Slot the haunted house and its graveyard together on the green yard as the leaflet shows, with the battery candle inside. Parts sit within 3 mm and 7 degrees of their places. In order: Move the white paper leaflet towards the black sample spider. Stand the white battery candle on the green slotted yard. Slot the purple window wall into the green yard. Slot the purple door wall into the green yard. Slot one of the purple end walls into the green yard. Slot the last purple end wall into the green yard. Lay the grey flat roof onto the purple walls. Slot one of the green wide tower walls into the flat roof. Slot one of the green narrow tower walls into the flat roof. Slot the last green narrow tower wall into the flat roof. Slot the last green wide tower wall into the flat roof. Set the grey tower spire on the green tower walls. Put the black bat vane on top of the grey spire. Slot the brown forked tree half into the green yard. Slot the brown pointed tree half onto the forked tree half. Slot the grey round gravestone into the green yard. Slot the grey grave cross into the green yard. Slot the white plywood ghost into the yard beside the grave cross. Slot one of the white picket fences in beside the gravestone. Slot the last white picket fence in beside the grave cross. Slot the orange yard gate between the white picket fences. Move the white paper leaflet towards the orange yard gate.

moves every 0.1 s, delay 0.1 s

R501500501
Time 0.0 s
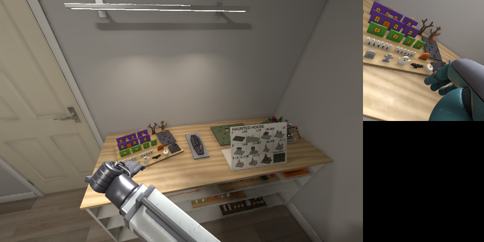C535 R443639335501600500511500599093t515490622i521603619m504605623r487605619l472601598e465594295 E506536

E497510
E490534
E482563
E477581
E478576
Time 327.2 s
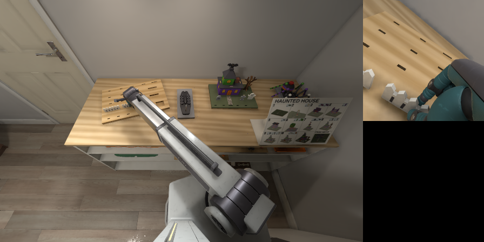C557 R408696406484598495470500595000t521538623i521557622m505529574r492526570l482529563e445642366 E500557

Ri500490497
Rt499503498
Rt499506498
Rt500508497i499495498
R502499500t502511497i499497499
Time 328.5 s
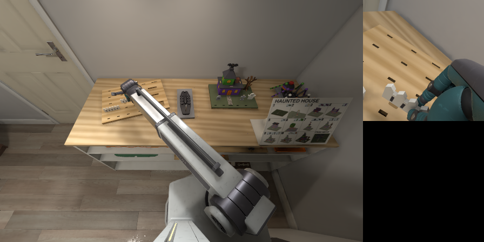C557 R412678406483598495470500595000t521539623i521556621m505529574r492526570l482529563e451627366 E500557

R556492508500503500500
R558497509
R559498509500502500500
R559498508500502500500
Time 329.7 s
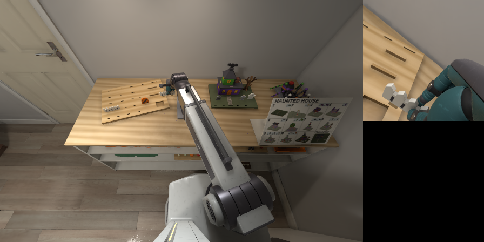C556 R485666417482598497480500598000t521539623i521556621m505529574r492526570l482529563e514617369 E500557

R559498501500503500500
R559499500500503500500
R559499499500502499500
R559498498500502499500
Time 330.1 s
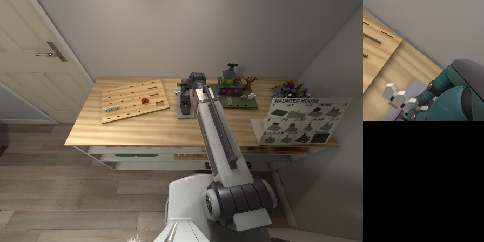C556 R509666417482598498483499599000t521539623i521556621m505529574r492526570l482529563e533616367 E500557

R558498498500503499500
R559498497
R558498496500502500500
R558498496500503500500
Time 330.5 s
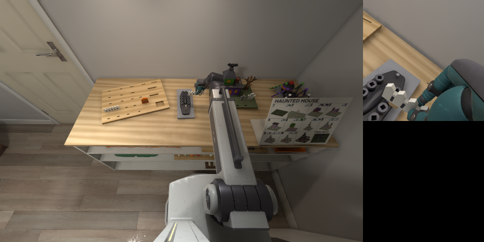C556 R533665416482598498486499599000t521539623i521556621m505529574r492526570l482529563e552615365 E500557

R558499495500503499500
R558500494
R555505494500502499500
R549513494
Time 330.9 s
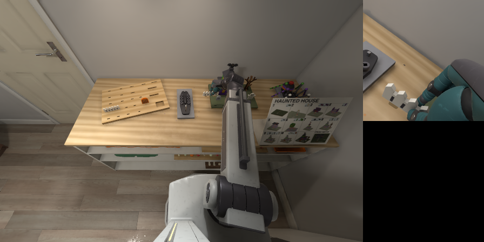C556 R557664413482598500489498599000t521539623i521556621m505529574r492526570l482529563e570616362 E500557

R537524496499502499500
R525532498
R513531499
R505524500500501500500
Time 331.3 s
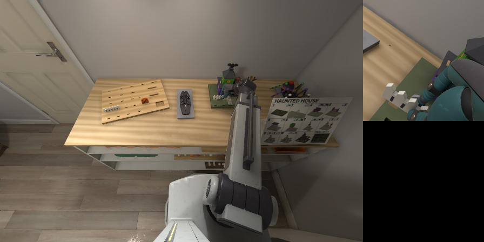C556 R570675412482598499491499600000t521539623i521556621m505529574r492526570l482529563e579625361 E500557

R501516501
R501510501
R500505500
R500502500
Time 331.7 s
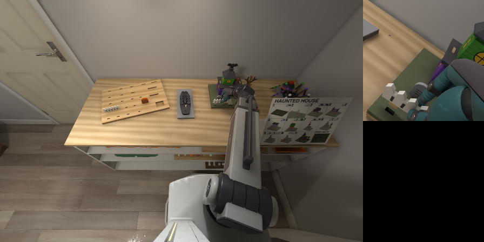C556 R571681412482598500492499600000t521539623i521556621m505529574r492526570l482529563e579629361 E500557

hold
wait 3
R500501501
hold
hold
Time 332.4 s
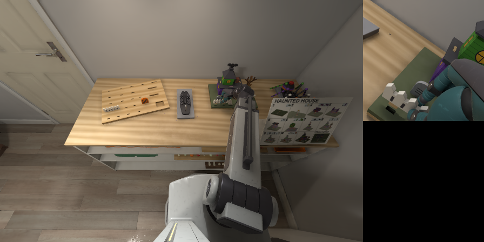C556 R571681412482598499492499600000t521539623i521556621m505529574r492526570l482529563e579629361 E500557

hold
R500502501498500499500
R500503501497501499500
R500503501496502499500
R501503500496502500500
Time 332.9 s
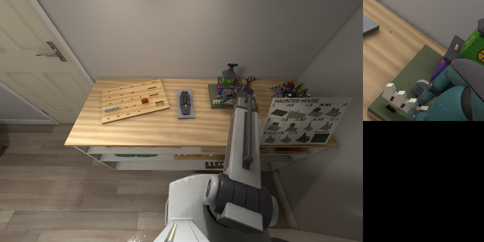C556 R571682412483599496493503600000t521539623i521556621m505529574r492526570l482529563e578629363 E500557

R501504500496502500500
R501504501496502499500
R500503501
R500503501
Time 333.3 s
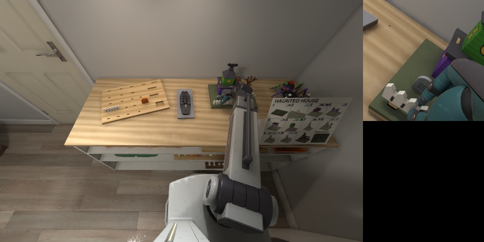C556 R571684411484598492496508600000t521539623i521556621m505529574r492526570l482529563e578629365 E500557

R500505500
R500507500
R500509501
R500508501
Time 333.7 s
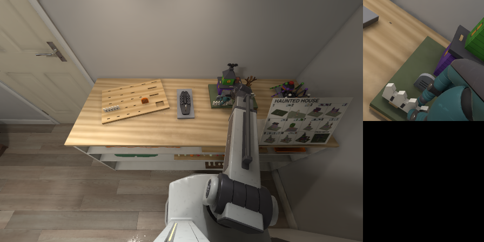C556 R571686411484598492496508600000t521539623i521556621m505529574r492526570l482529563e578631365 E500557

R500505501
hold
hold
Rt504487500i500505501
Rt507488499i499505501
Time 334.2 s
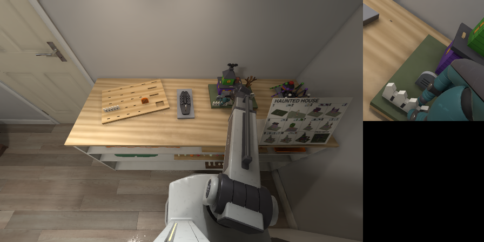C556 R571687411484598492496507600000t521539623i521556621m505529574r492526570l482529563e578632365 E500557

Rt509488499i498505501
Rt500491499i499505501
Rt495497500i501505501
Rt493500501i501505501
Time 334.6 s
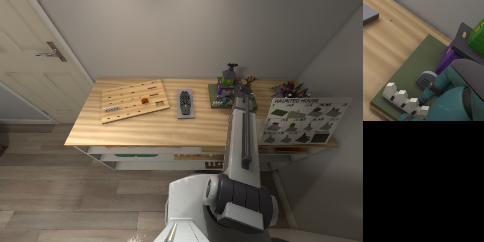C556 R571688411484598492496508600006t527525622i520562623m505529574r492526570l482529563e577632365 E500557

Rt495502501i501505501
Ri500505500
Ri500505500
Rt500501500i500505500
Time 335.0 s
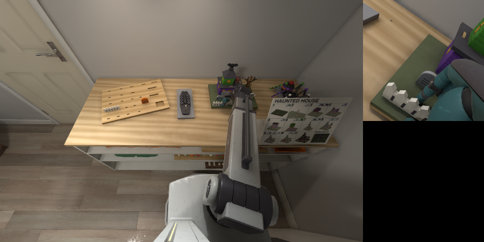C556 R571688411484598492496508600008t521526622i521569624m505529574r492526570l482529563e577632365 E500557

Ri501505500
Ri500502500
R501499500i500497500
R501489500i500495499
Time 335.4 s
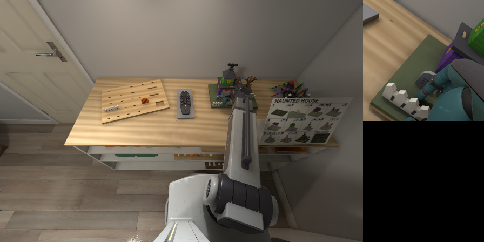C556 R571688411484598492496508600010t521527622i521573624m505529574r492526570l482529563e578632365 E500557

R499476501i500498500
R492465502i500499500
R483462503
R468471506500499499500i500501500
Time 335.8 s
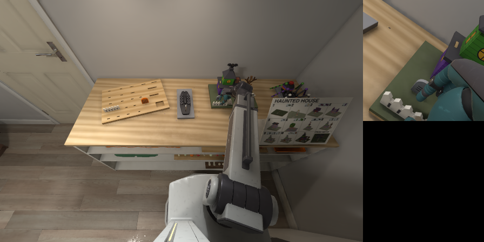C556 R569677412484598492496507600008t521527622i521570624m505529574r492526570l482529563e575622364 E500557

R454484509500498498500
R446495510501497497500
R444500509501497497500i500500499
R443501508501498498500i500499500
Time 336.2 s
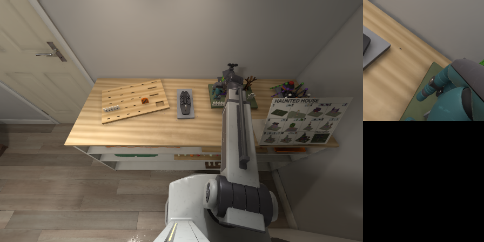C556 R550671415488599492493507600008t521527622i521571624m505529574r492526570l482529563e557618367 E500557

R442501507501498498500i500498500
R443502507501498498500
R443502506501497498500i500499500
R443502505501497498500i500501500
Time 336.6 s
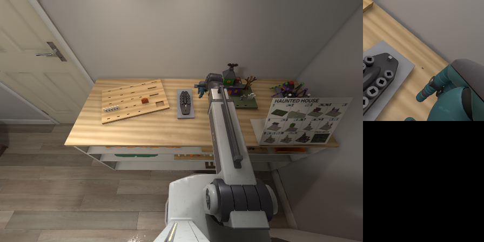C556 R527671417492599493491506599007t521527622i521569623m505529574r492526570l482529563e536618369 E500557

R443501503501498498500
R444501502501498498500
R443501502501497498500i500499500
R443501501501497498500
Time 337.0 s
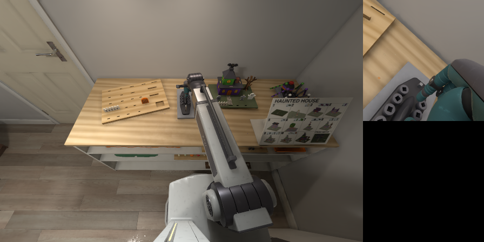C556 R503672418497600494487505599008t521527622i521570623m505529574r492526570l482529563e516619371 E500557

R444501500501498498500
R444501499501498498500i500501500
R444501498501497498500
R444501497501497498500
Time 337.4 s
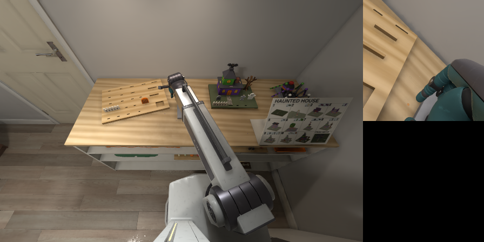C556 R479672418501600496484504599008t521527622i521569623m505529574r492526570l482529563e495619371 E500557

R443501496501497498500i500499500
R444501495501498498500
R445501494501498498500
R445501493502497498500i500501500
